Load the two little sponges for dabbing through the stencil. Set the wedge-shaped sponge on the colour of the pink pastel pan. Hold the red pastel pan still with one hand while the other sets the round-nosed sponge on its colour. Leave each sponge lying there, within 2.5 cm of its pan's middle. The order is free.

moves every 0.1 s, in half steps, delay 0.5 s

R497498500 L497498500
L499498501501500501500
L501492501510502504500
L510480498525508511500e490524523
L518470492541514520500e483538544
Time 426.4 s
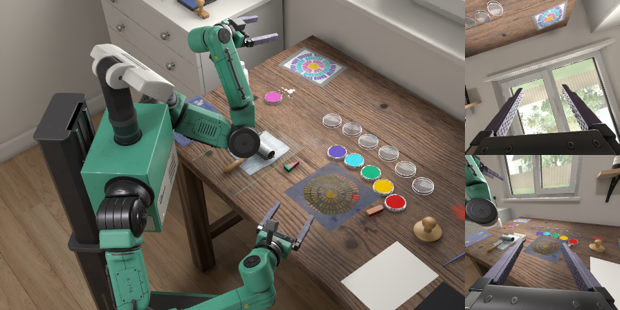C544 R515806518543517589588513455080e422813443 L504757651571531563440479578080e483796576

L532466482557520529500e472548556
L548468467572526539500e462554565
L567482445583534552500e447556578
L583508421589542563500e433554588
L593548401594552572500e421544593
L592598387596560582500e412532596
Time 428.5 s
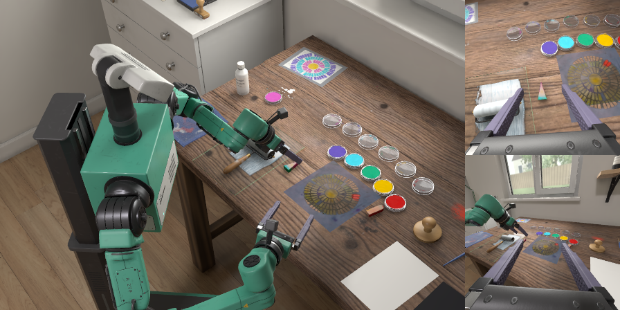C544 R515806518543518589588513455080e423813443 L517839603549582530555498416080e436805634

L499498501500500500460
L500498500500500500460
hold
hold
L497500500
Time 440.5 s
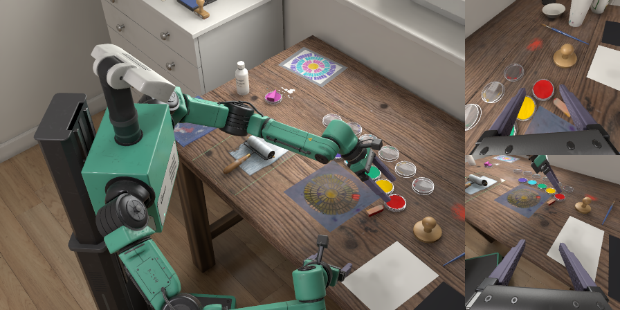C544 R538834498533564569590500457071e447802444 L586842563564573477465500406071e478800603

L515526495
L519534493
L517534493
L508526497
L501518499
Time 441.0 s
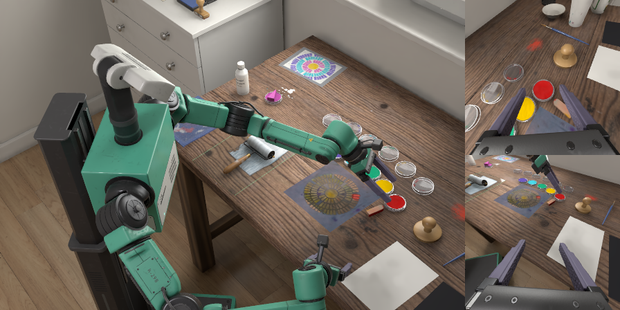C544 R538834498533564569590500457071e447802444 L586842563564573477465500406071e478800602

L499510499
L497502500500498500500
hold
hold
hold
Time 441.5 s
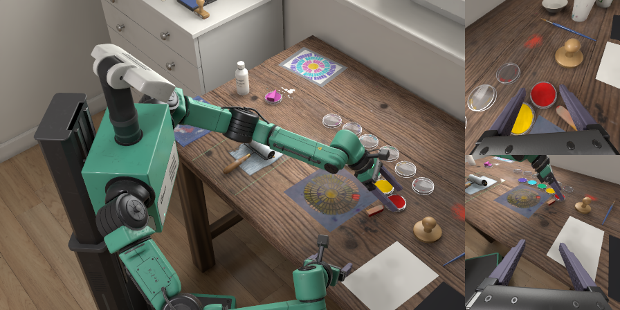C544 R538834498533564569590500457071e447802444 L591851561564573477465500406071e481799594

L497500503500500500484
hold
L497498500
hold
hold
hold
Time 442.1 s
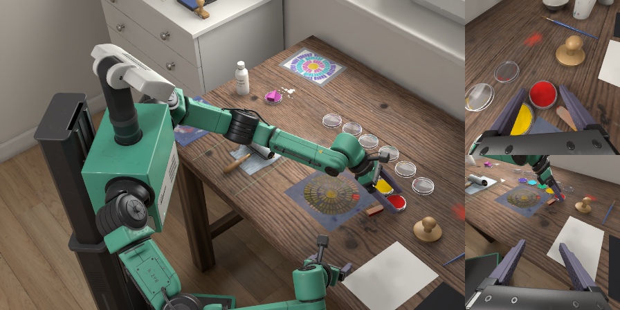C544 R538834498533564569590500457071e447802444 L591853561564573477466500406071e481799593

hold
hold
L495496503
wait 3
L497490500
L496478499
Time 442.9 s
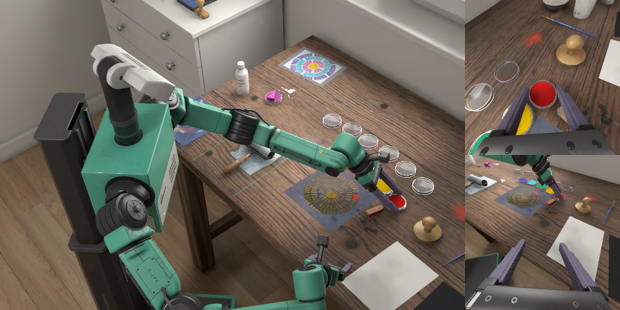C544 R538834498533564569590500457071e447802444 L591853561564573477466500406057e481799592

L485462492
L475450483
L457446467499500499500
L442452451e480522522
L430468441e477528511
L422484434500502500500
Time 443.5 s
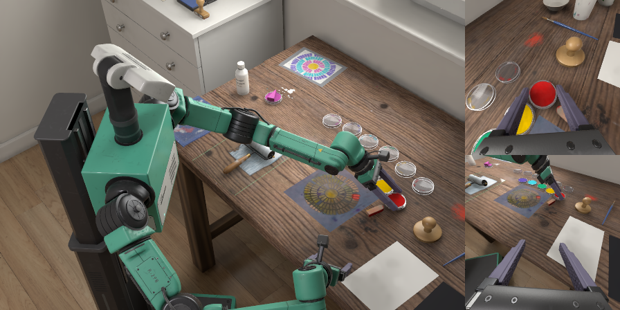C544 R538834498533564569590500457071e447802444 L591851561564573477466500406057e481799594

L419498431
L416506431
L418514433
L422522434
L435530440
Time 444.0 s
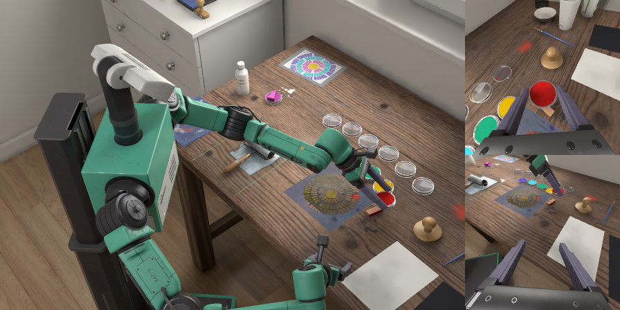C544 R538833498533564569590500457071e447802444 L579839551565573477466500406057e476804601

L453534453
L475534470
L491532486
L498526496
L500520500
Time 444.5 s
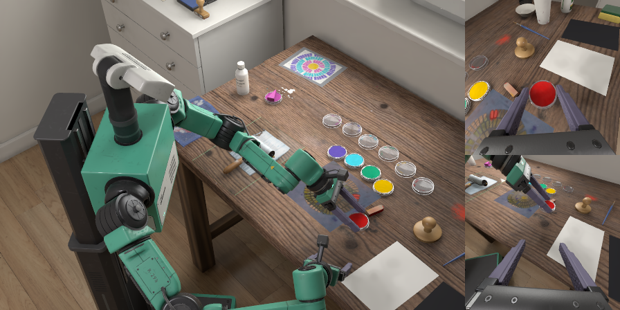C544 R538833498533564569590500457071e447802444 L558842534564573477466500406057e469812600

L499510501
hold
L499498501
hold
hold
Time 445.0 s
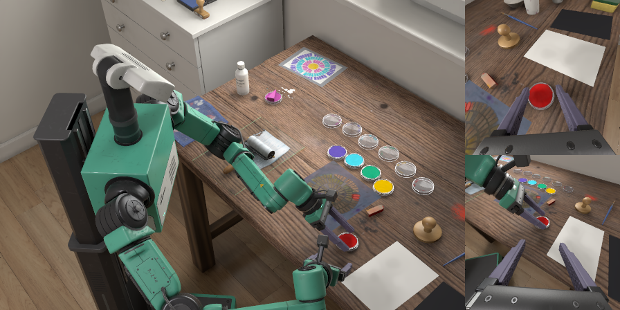C544 R538834498533564569590500457071e447802444 L552850526564573476466500406055e467815596

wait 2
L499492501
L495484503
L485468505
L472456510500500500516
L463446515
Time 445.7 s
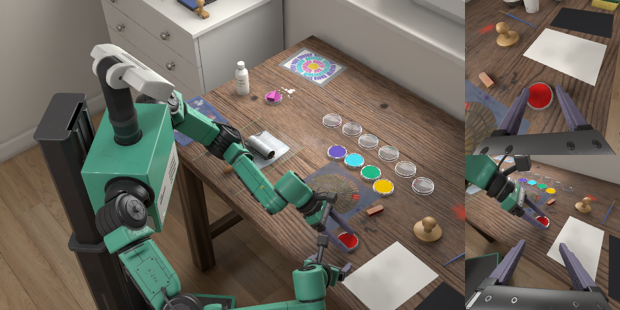C544 R538834498533564569590500457071e447802444 L552851526564573476465500406055e466815596

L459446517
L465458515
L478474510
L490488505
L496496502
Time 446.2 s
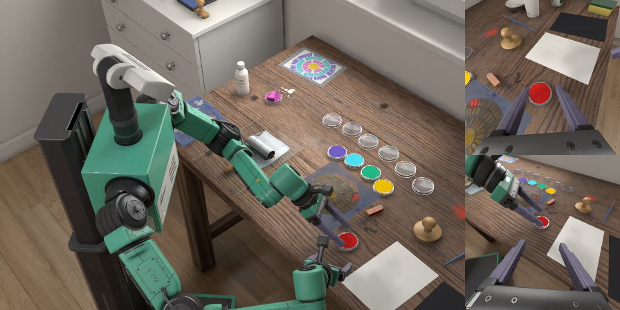C544 R538834498533564569590500457071e447802444 L549845527564573476465500406056e466815599

hold
hold
hold
hold
hold
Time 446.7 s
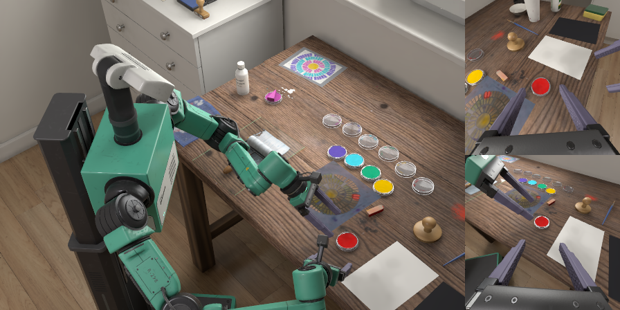C544 R538834498533564569590500457071e447802444 L542836530564573476466500406071e465814603

L500498500
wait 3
R504502514 L506500508500496500500
R510508531 L515502516500488500460
R523516558 L530504526499478501460
R533522580500498500500 L543508536499470504460
R537526591 L551508542500464506500
R535526590499498499500 L552506544500462506500
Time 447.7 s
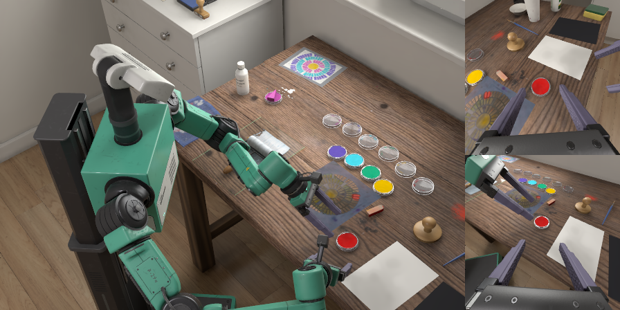C544 R538834498533564569590500457071e447802444 L542836530564573476466500406071e465814603

R527522572 L551504545500462506500
R517514550 L551502545500460503500
R507506525 L549504544500460503500
L549508541500462503500
L548510540500464506500
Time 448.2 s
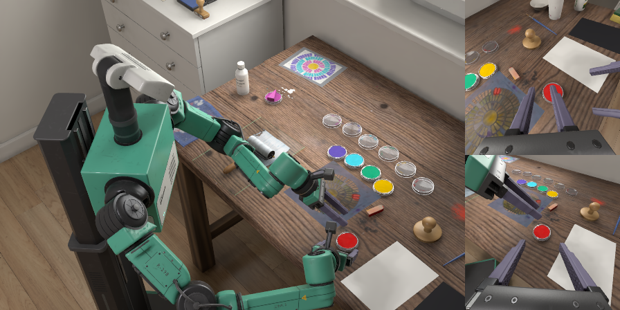C544 R544838511532564570591501458071e456804454 L550838536566575488483499401031e468813598

L545512537500466506500
L533510529500474503500
L518504519500484500500
L506500508
L500498503
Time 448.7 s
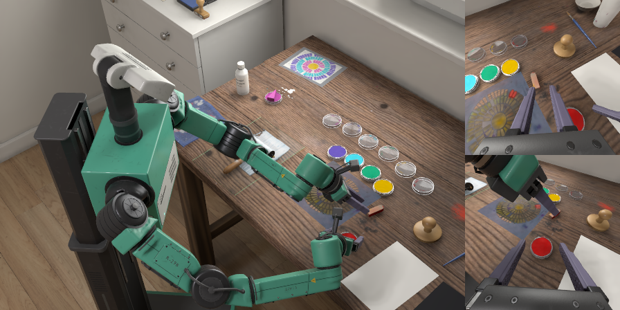C544 R549842525532564570591500459071e461804463 L566841549561578513523499403030e475808588

hold
hold
hold
hold
R496496502
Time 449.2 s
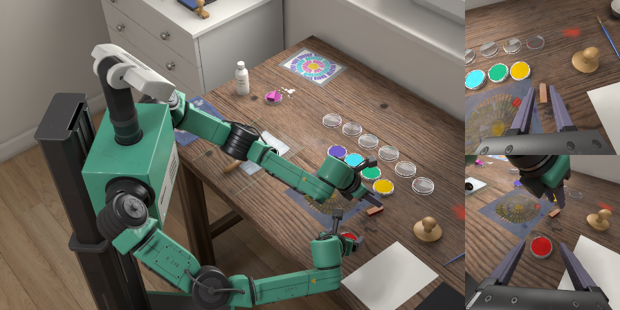C544 R549842525532564570591500458071e461804462 L574843555555580525542500409030e480802580

hold
R497496500 L497498500500498500500
hold
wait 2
R500506506 L502506504
R502516513 L505514507
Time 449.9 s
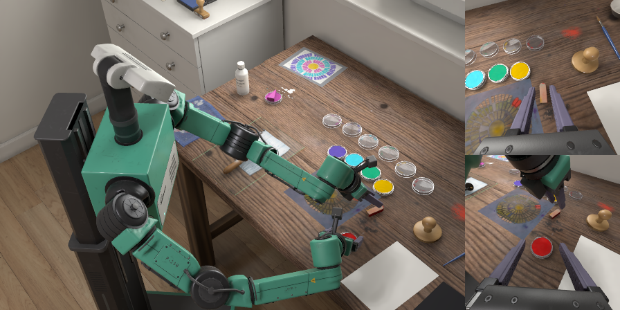C544 R549842525532564570591500458071e461804462 L574843555555580525542500409030e479802580

R505528518 L509526508
R506538521 L512534508
R507536517 L509532508
R504526511 L504524504
R500516506 L500516503
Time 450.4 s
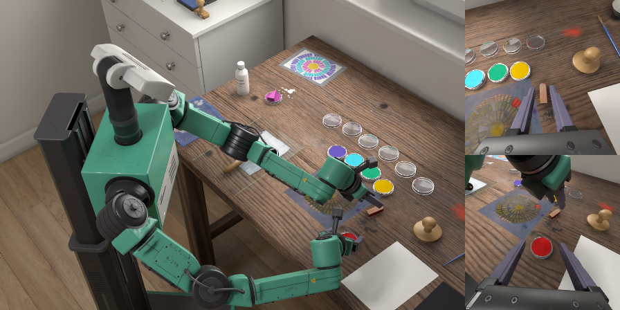C544 R550843526532564570591500458071e461804463 L575844555555580526542500409030e480802580

R497508503 L499508501500502500500
R496502502
hold
hold
L497498500499500499481
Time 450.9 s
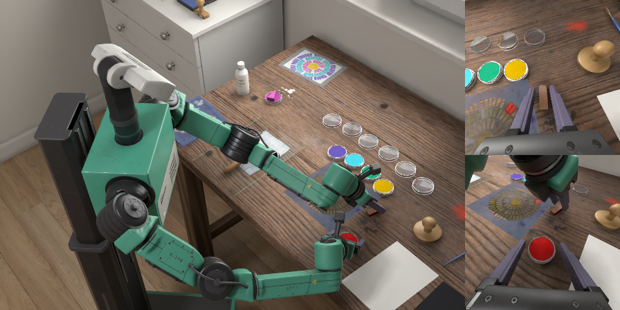C544 R552852530532564570591500459071e463805469 L577852557555580526542500409030e480802577

hold
L496498502500500500500
hold
hold
R499498499500498500483
L499498501
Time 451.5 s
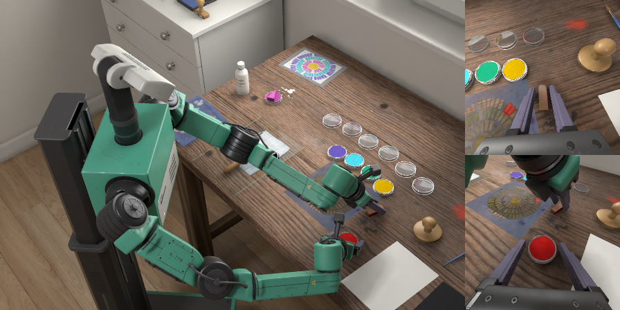C544 R551853530532564570591500458071e463805470 L578853557555580525542500409030e480802577

R499498501
hold
R497500500
hold
hold
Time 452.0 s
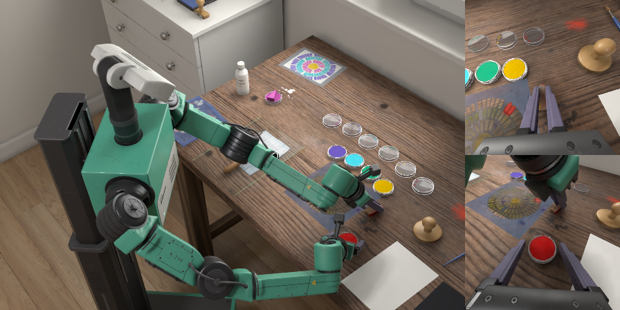C544 R551853530531564570591500459067e463805470 L577853557555580525542500409012e479802577

L496490499
L493478496500502500500
L485460487500512500500
L474450475500520500500
L468454464500528500500
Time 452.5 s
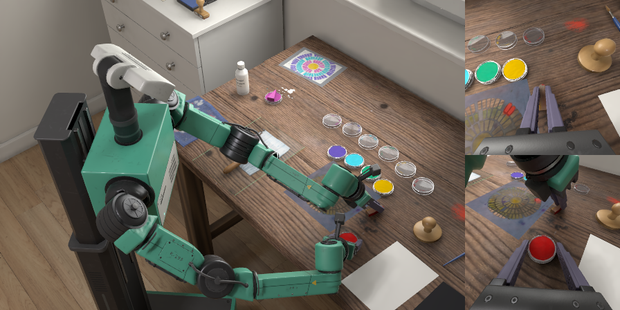C544 R552853530531564570591500459057e463805470 L578853557555580525542500409011e480802577

L465466455500536500500
L463480454500540500500
L463488454500540500500
L463494454501538501500
L463498454501538501500
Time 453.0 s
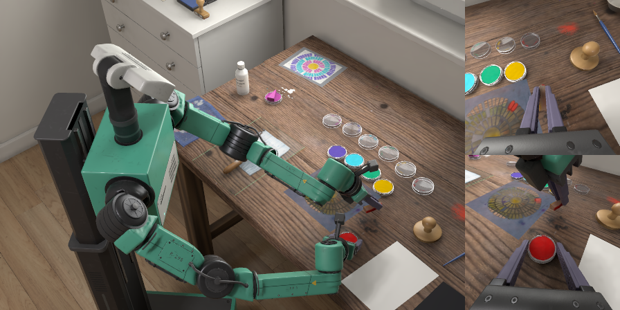C544 R552853530531564570591500459057e463805470 L576847555556580522536500407011e479803582

L463502454499540501500e487512515
L463504454499540501500
L465506458500536500500
L467508462500534500500
L474506469499526501500
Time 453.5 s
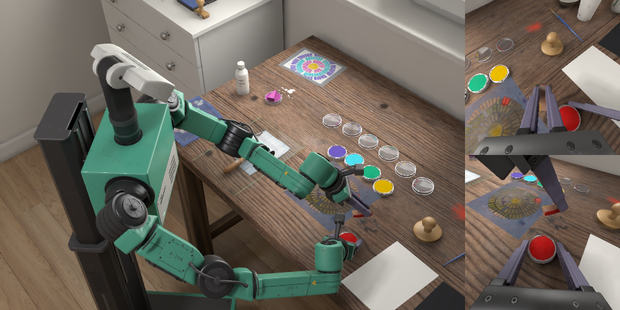C544 R552853530531564570591500459057e463805470 L565841542561580500500500400011e475808590

L483504483499516501500
L492500491
L497500497500502500500
hold
L499498501
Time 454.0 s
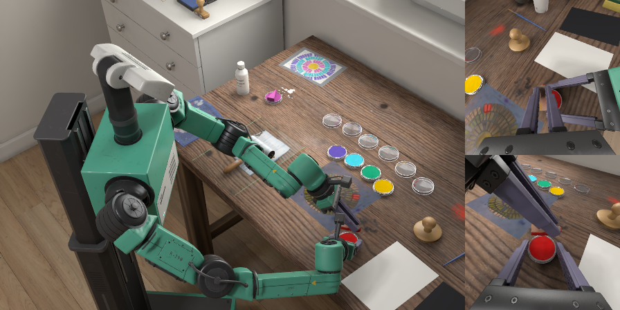C544 R552853530531564570591500459057e463805470 L556842530557580480466500406011e472810594

hold
L499502501
L500508500
L500518500
L499526499
L497528500
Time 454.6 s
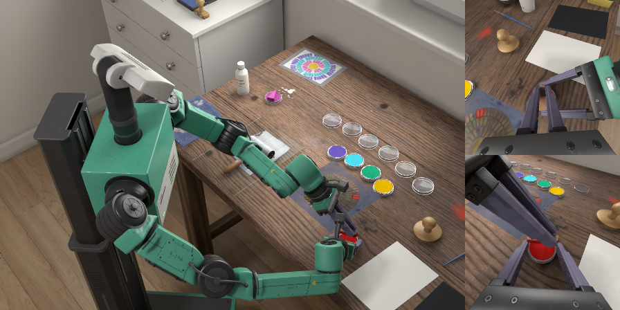C544 R552853530531564570591500459057e463805470 L554843528555580476459500409011e472810595

L499526501
L499518501499500499500
L500510500
hold
L497500500
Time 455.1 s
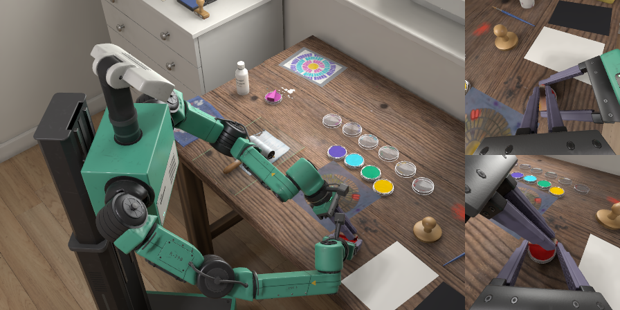C544 R552853530531564570591500459057e463805470 L554848528555580476459500409011e471811595

L497500500
hold
L500500500500500500511
hold
hold
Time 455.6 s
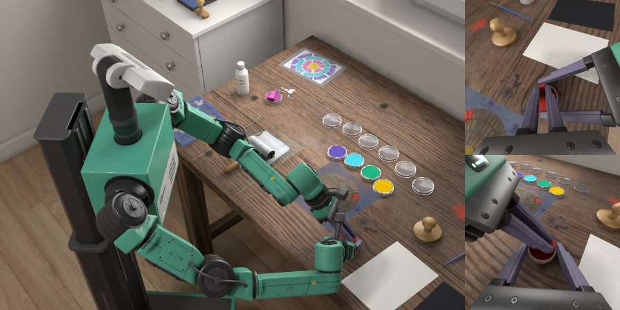C544 R552853530531564570591500459057e463805470 L555851528555580475459500409012e470812595

L497498500
L497496500
L497492500
L495484503
L487470512
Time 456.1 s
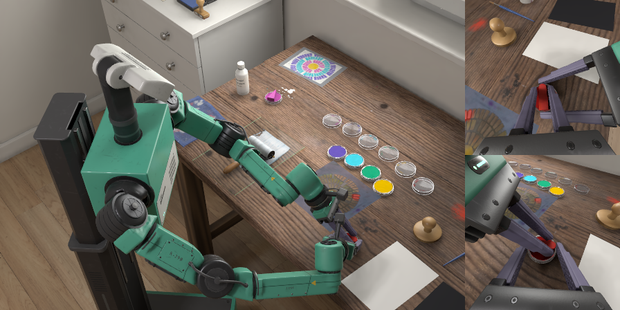C544 R552853530531564570591500459057e463805470 L555851528555580475459500409023e470812595

L477456523
L470448534
L464448540e489498536
L469458532e489500528
L479472521
L491486510
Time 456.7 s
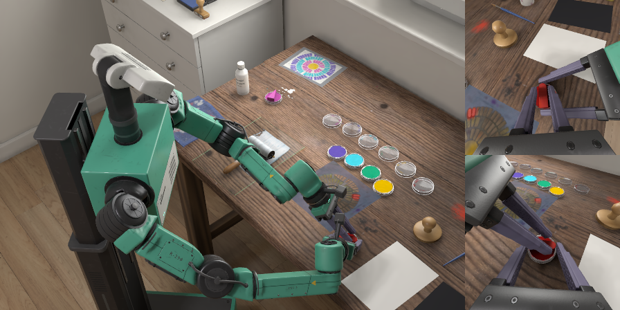C544 R552853530531564570591500459057e463805470 L553848529555579475459500409023e470812597

hold
hold
hold
R497500500500500500514
hold
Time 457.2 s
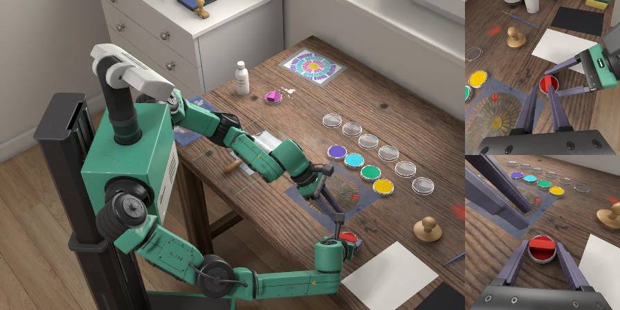C544 R551853530531564570591500459057e463805470 L546837536555579475459500409023e467811605

hold
hold
R497498500
R496492496
R494482489
R490466469 L497498500
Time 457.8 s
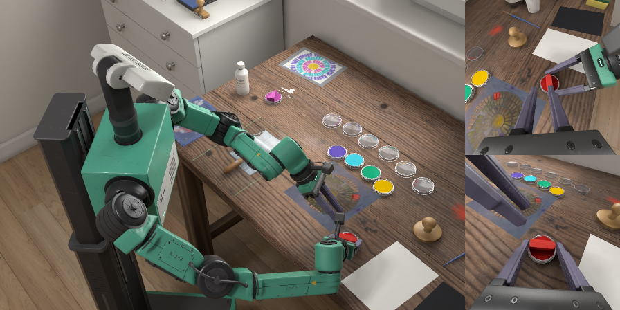C544 R551853530531564570591500459065e463805470 L546836537555580475459500409023e467811605

R486454450500500500509
R480446426
R476444412
R476444407
R477448411
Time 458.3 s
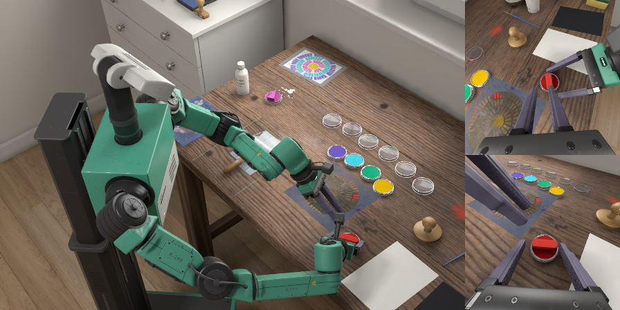C544 R551852529531564570591500459071e463805469 L546836537555580475459500409023e467811605

R482458430
R487470451
R493482475500500500500
hold
hold
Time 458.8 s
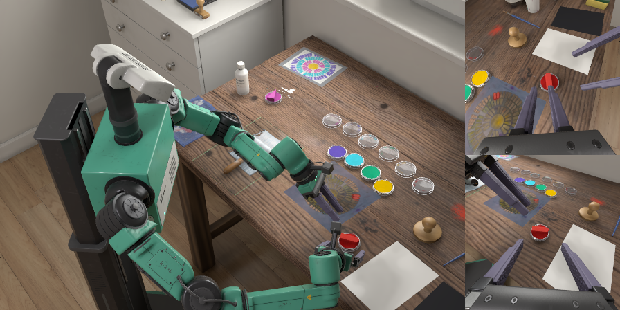C544 R546838509532565570591500459080e456802454 L546836537555580475459500409023e467811605

hold
hold
L501504496500498497540
L506512487498496493540
L514526475495492485540
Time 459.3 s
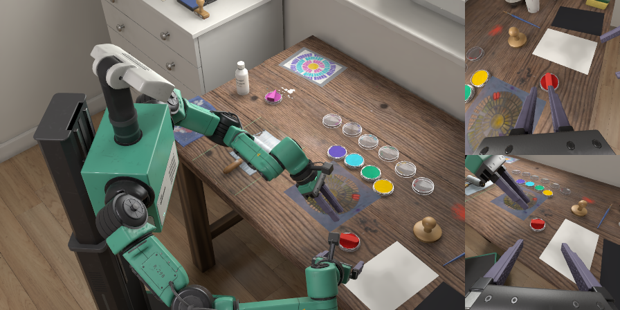C544 R544832497532564570591500459080e453800447 L546836537555580475459500409023e467811605

L519536466493488481522
L522546466492488482500
L521548473493492486500
L516544485497496492500
L511534494
L504524498
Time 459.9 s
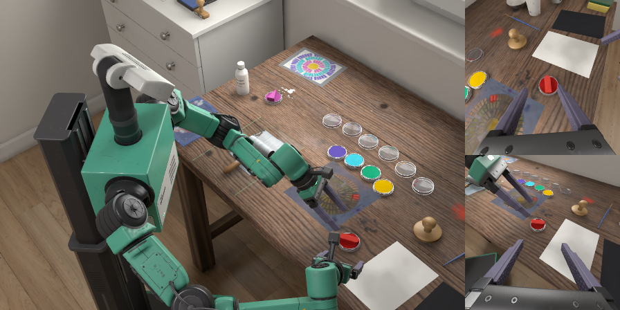C544 R544832498531564570591500459080e453800448 L548839534560576476462500407063e466813603

L501514501
hold
L499502501
hold
L499500501500500500484
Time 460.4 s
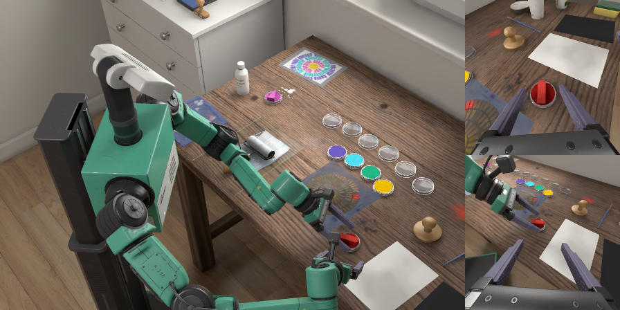C544 R544832497531564570591500459080e453800448 L553850528569569477468500405071e464817597

hold
hold
hold
hold
hold
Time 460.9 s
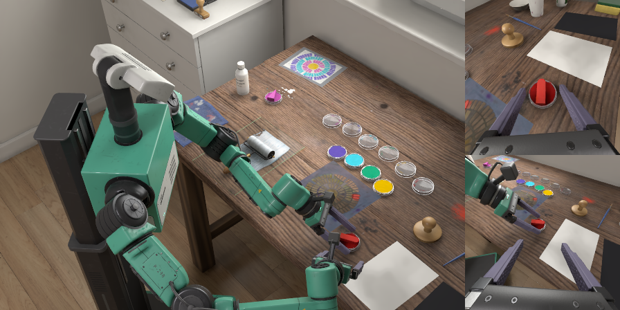C544 R544832497531564570591500459080e453800448 L553853528569569477468500405071e464817597

L499498501500500500497
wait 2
L497488500
L500476503
L511460512500498497500
L524446524
L542446543
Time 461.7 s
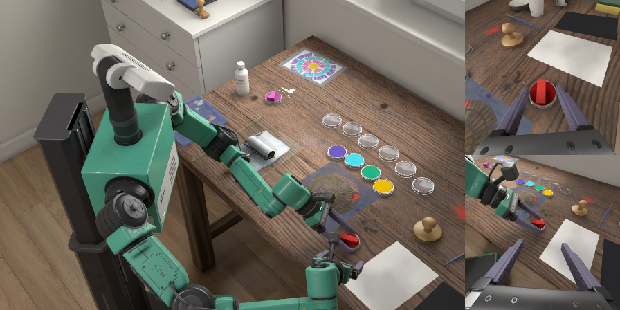C544 R544832498531564570591500459080e453800448 L553853528569569477468500405057e464817597

L560456559
L572474569e523474513
L580490576
L580504576499500499500
L580514576
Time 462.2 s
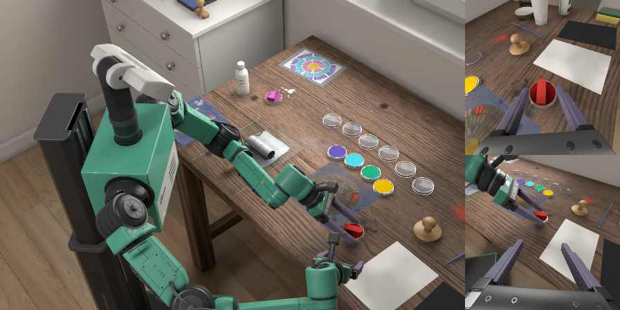C544 R544832497531564570591500459080e453800448 L557844531570568477469500405057e466815598

L574524568
L563532556
L545536537
L527534518
L510530504
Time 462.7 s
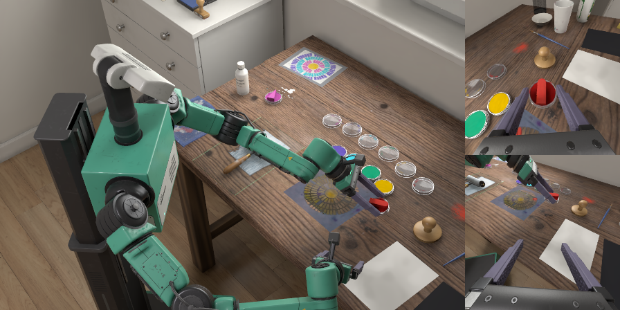C544 R544832498531564570591500459080e453800447 L576840548569568477469500405057e472808602

L500524500
L497516500
L497508500
L497502500
hold
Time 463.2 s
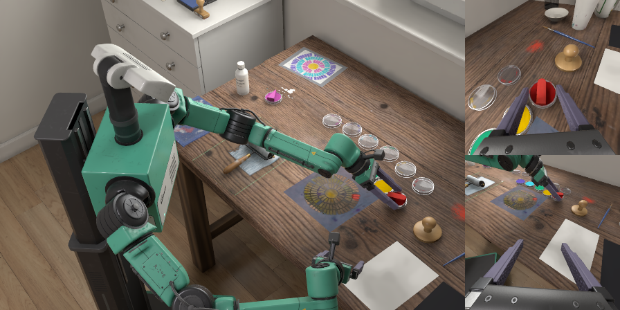C544 R544832498531564570591500459080e453800447 L591850560570568477469500405057e478802597

hold
hold
L497500500500500500514
hold
hold
hold
